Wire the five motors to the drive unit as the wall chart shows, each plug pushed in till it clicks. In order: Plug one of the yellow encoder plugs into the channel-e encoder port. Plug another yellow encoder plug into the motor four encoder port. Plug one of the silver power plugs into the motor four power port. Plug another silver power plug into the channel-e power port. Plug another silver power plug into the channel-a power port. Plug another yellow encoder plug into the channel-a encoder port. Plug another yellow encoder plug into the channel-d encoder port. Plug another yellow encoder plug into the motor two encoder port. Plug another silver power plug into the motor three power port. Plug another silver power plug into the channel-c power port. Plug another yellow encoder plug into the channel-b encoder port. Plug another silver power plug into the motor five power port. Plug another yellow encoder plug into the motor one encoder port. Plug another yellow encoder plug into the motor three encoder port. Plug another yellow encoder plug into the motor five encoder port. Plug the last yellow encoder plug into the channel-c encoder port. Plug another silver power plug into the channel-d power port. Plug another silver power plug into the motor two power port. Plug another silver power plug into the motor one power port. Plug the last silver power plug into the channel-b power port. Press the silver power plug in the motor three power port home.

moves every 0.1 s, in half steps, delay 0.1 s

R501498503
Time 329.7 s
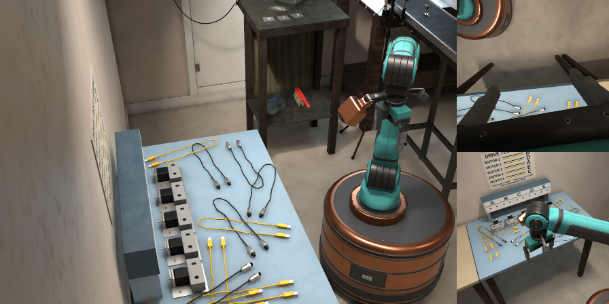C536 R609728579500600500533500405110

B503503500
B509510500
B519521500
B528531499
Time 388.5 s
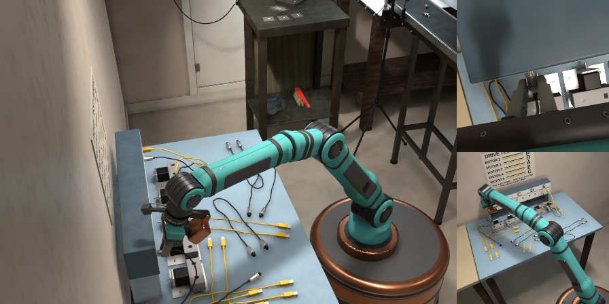C536 R439779515465593493478499598017

hold
hold
hold
R502496502
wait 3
R503496503500500500515
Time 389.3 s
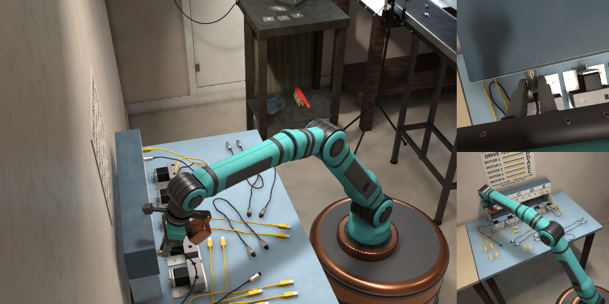C536 R439779515464593493478499598017

hold
hold
hold
R502494502
R503484503497498503500
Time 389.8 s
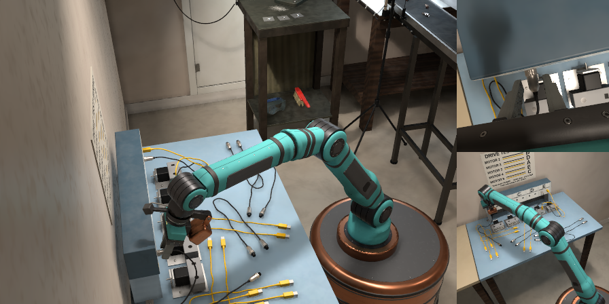C536 R439779515464593493478499598032

R514468503495498503500
R534440502491500502500
R562428500489502493500
R599454490491506477500
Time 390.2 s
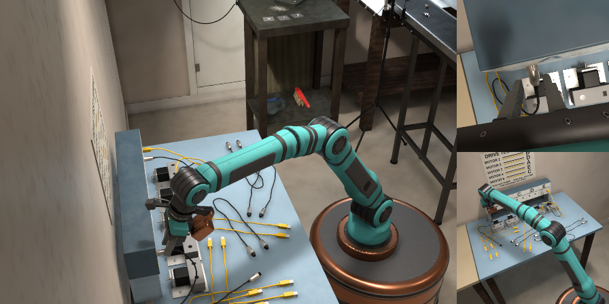C536 R442774515463592490478502597032

R627498482495508458500
R643534474498512442500
R648548473503512433500
R649550474507512428500
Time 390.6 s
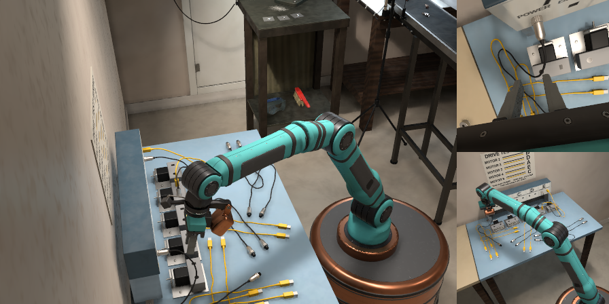C536 R462773512483598489484509598032

R649550474509508427500
R650550474513504427500
R643550478517502433500
R618556484519500443500
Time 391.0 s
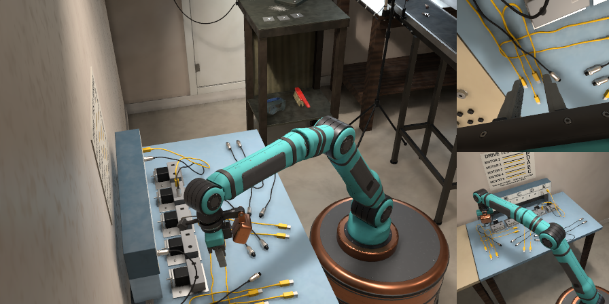C536 R486782507522597494492508599032

R585560488517498457500
R548554495512498471500
R524540500
R510522503505500492500
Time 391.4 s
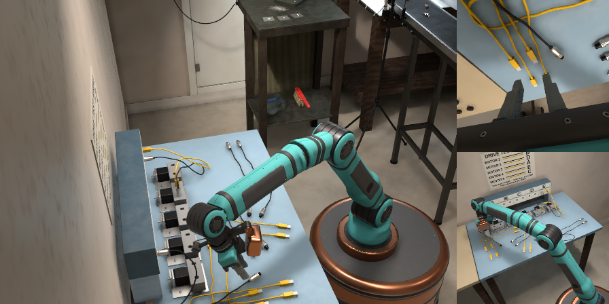C536 R499791505543590502493501600032

hold
R502502502
hold
hold
